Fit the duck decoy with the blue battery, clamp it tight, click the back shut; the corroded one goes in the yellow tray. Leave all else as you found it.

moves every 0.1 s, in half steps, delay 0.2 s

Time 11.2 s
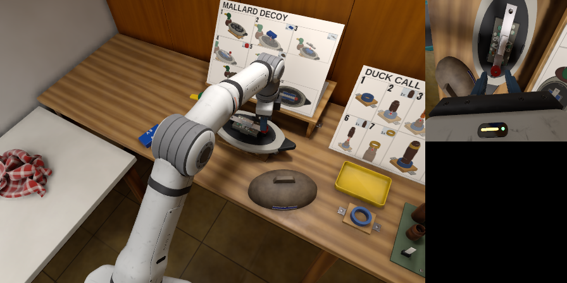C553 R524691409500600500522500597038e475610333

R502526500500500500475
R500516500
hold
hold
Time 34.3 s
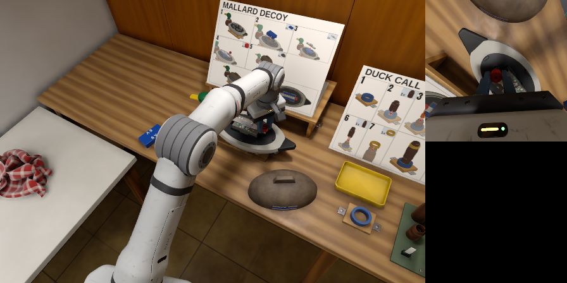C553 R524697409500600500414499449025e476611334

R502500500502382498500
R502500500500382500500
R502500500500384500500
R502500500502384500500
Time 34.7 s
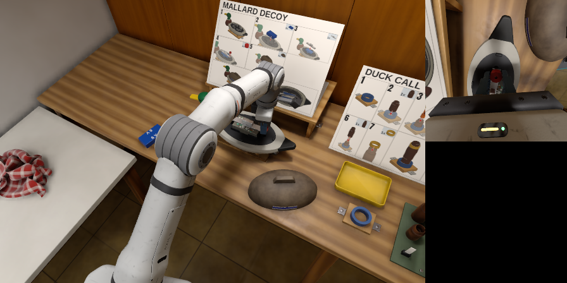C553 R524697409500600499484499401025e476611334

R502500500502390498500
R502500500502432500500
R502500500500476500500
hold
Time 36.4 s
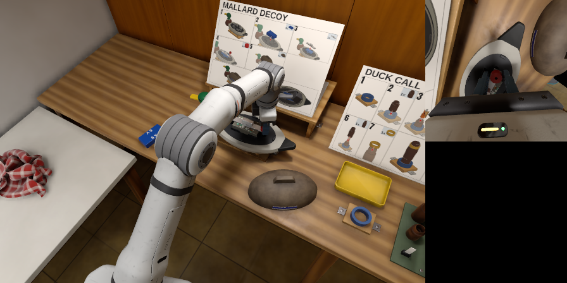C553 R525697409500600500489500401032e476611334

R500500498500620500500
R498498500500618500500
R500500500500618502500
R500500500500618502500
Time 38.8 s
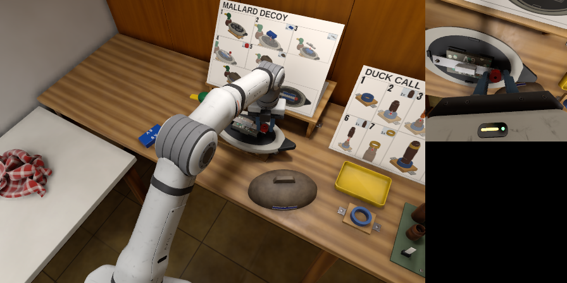C553 R525697409500600500597500477032e476611334

hold
hold
R502500500500492500490
R502500500500452500500
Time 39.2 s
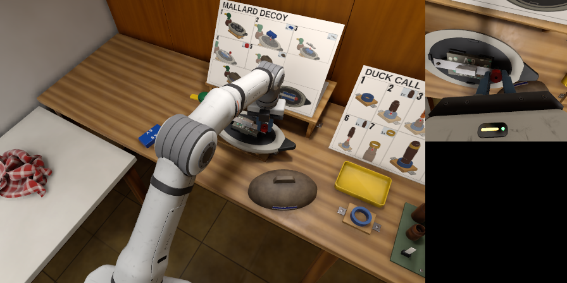C553 R524697409500600500597500474024e476611334

R502500500500408498500
R502500500500386498500
R502500500500382500500
R502500500502384500500
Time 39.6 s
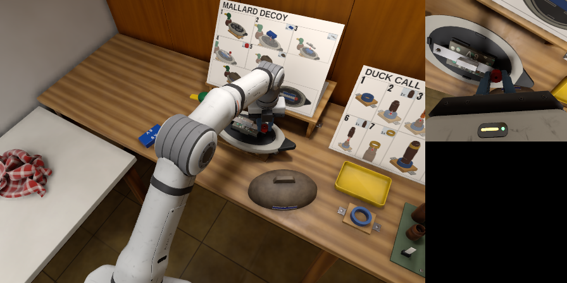C553 R524697409500600500600500508024e476611334

R502500500502384500500
R502500500500384498500
R502500500500384498500
R502500500502384500500
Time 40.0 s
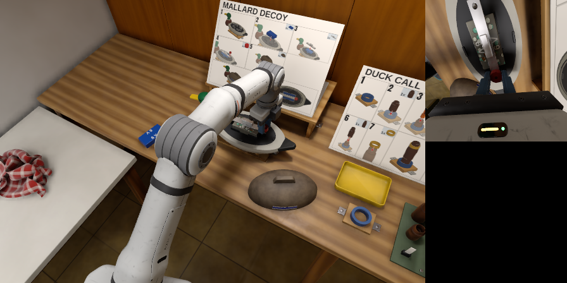C553 R524697409500600500558500581024e476611334

R502500500500384500500
R502500500500384500500
R502500500502384500500
R502500500502384500500
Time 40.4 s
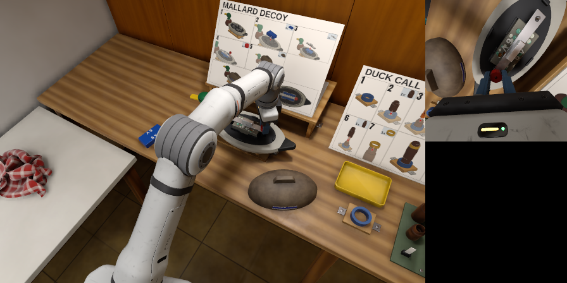C553 R524697409500600500476500597024e476611334

R502500500500384500500
R502500500500384498500
R502500500500384500500
R502500500500384500500
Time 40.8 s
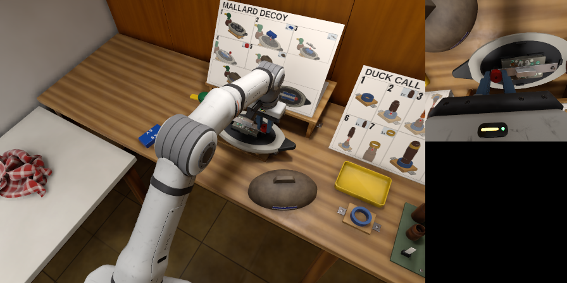C553 R524697409500600500410500545024e476611334

R502500500502384498500
R502500500502384498500
R502500500500384498500
R502500500500384498500
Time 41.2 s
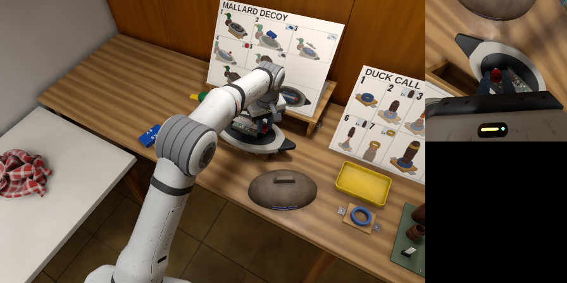C553 R524697409500600500408500461024e476611334

R502500500500384500500
R502500500500384500500
R502500500502384500500
R502500500502384498500
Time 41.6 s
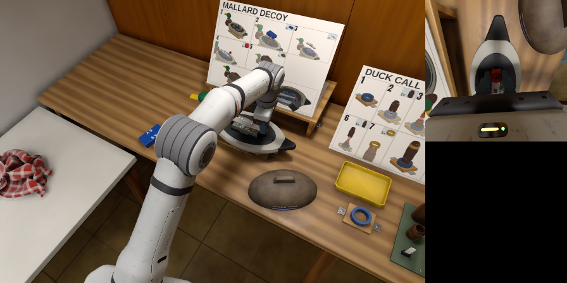C553 R524697409500600499470499405024e476611334

R502498500500392498500
R502496500500432500500
R502492500500474500500
hold
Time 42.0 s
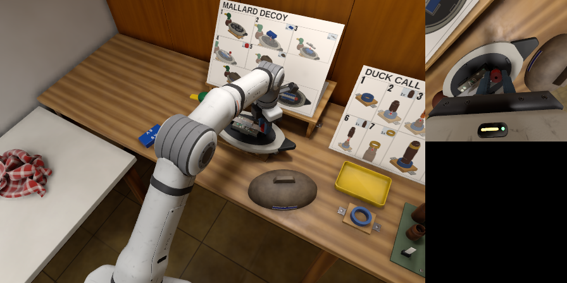C553 R524697409500600500552500414024e476611334

hold
hold
R497474496500506500500
R490454487500514500500
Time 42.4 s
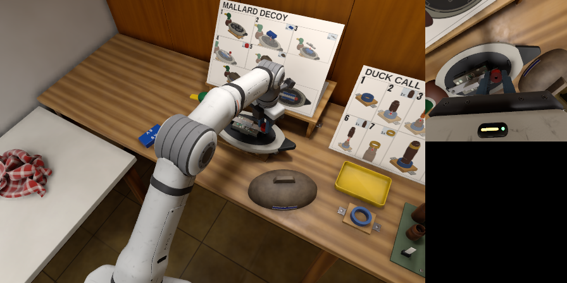C553 R524696409500600500561500421024e476611334

R465474466500538500500
R440512445500564500500
R429536435500576500500
R428542429500580500500
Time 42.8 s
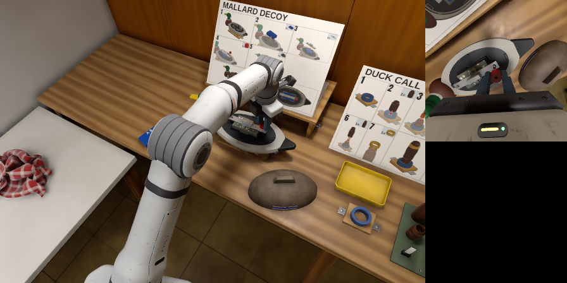C553 R521691406500600500550500413024e473606330

R426546427498582502500
R426546429498582502500
R426548431500580502500
R433554434500576500500
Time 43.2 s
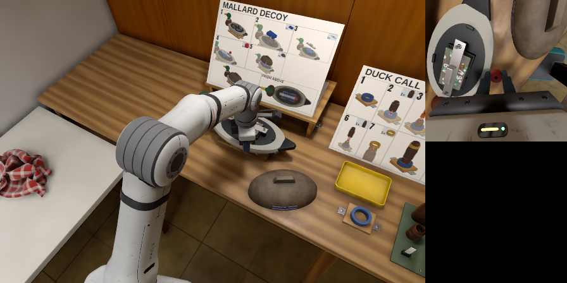C553 R506700391500600500493500400024e464596320

R451570454498554500500
R475584477498528502500
R491576493500512502500
R497550496
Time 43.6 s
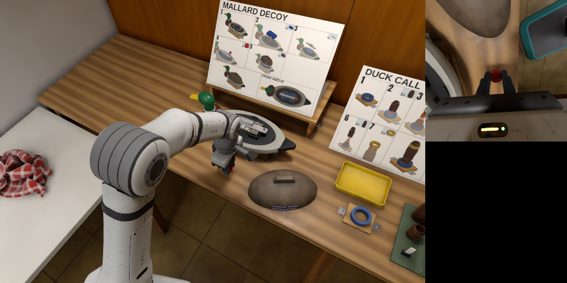C553 R492712378500600500444500417024e459592316

R500524498
R502508500500500500514
hold
R500502500
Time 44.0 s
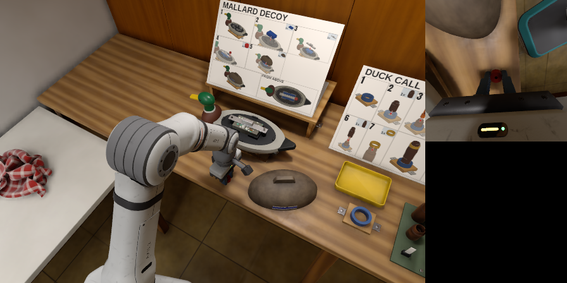C553 R491724376499600500440500420024e462596321

hold
hold
hold
R500470502
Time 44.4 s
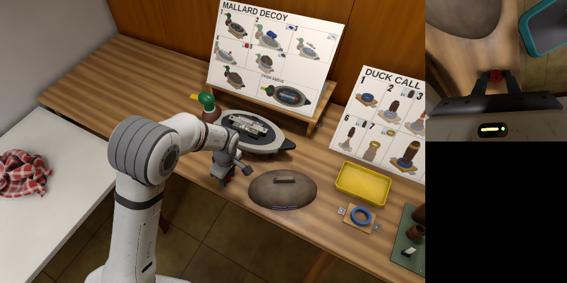C553 R491724376499600500440500420038e462596321

R503440506498498498500
R510420517495498493497
R516416532490498485500
R527424553485496478500
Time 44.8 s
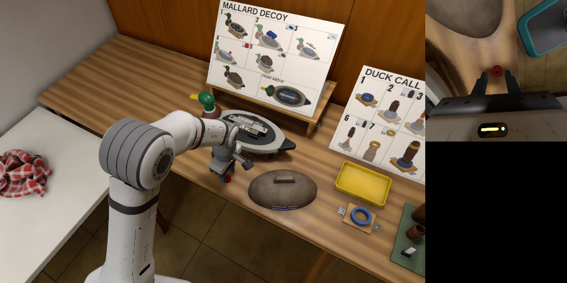C553 R491716377500600499441500420038e460594318

R535436568482494472497
R541446577480494470500
R543450581478494469500
R543452581477494467500
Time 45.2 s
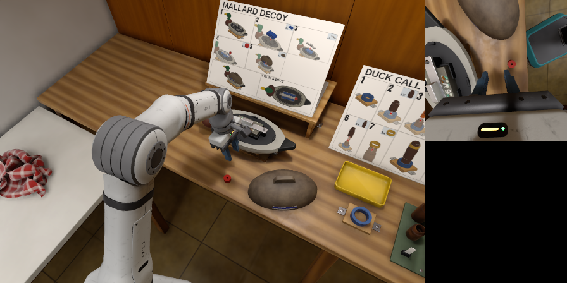C553 R498700390518598488443501418035e457594321

R541452581479494466500
R541454579479494466500
R538464576480494468500
R527504553485496478500
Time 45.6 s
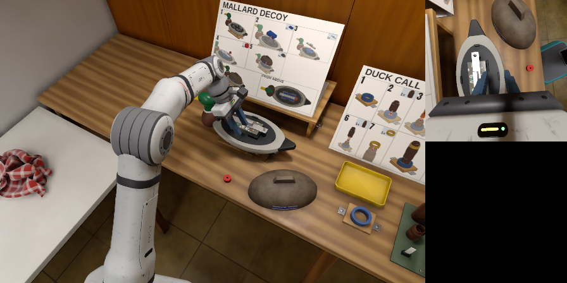C553 R507689407541588475447500415035e457604336

R516544526492498489500
R507554507
R502544502500498498465
R500524500
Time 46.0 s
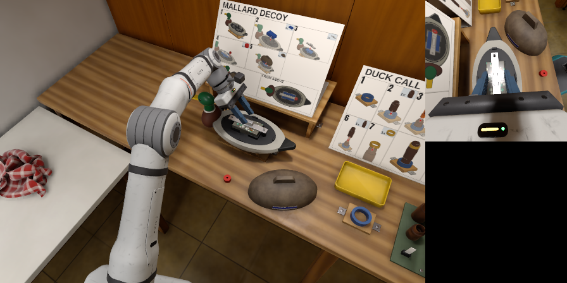C553 R512692416552579468449499414035e457617348

R500510500
hold
hold
hold
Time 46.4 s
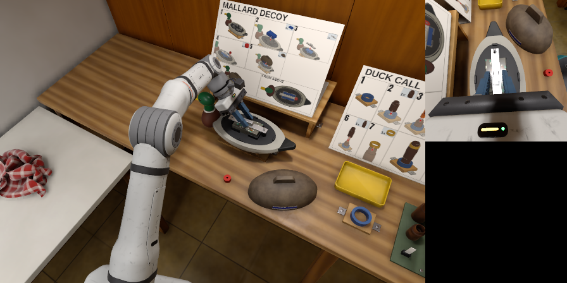C553 R512697417553579468449500414021e458619350

hold
hold
hold
R498472498
R491448493500498500500
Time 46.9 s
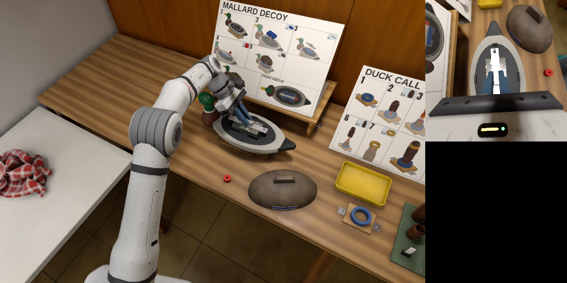C553 R512697417553579468449500414011e458619350

R465456477502486500500
R436482460500474500500
R421496452500466500500
R418502448498466500500
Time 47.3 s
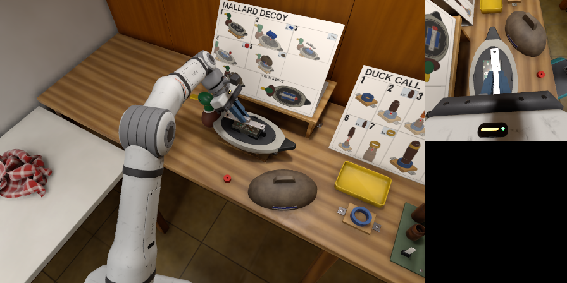C553 R507690413555579473456500410011e455613346

R416506449498466500500
R417510451500466500500
R423526452500468502500
R432546457498472502500
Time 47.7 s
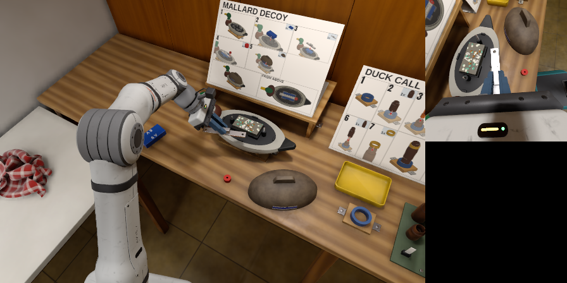C553 R489690403561578488481500402011e445599331

R454572474498482500500
R476590487500490500500
R492598497
R498590498
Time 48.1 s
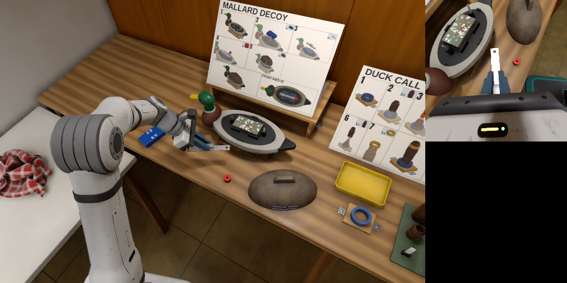C553 R477702395562578498498499400011e438594325

R500566498
R500542500
R500520500
R500508500500500500525
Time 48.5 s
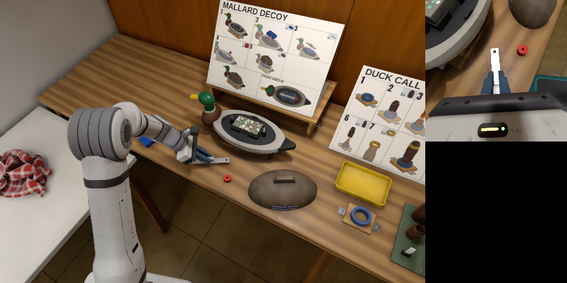C553 R476719395562578499499499400011e438601335

hold
hold
hold
hold
